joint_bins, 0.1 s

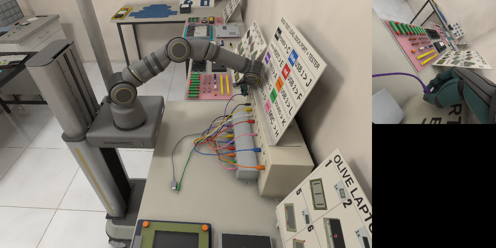R joints -25 57 -23 61 63 67 -114, 573 222 136, 13 3 -99, -11 99 1, 6, tips 16 30 104, 21 51 106, 5 48 105. Torso joints 586. Base. Camera 389 -711 776, -9 74 -67, 100 8 -5

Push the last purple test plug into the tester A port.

128 128 128 128 128 128 128 0 128 128 128 128 128 128 128 128 128 128 128 128 128
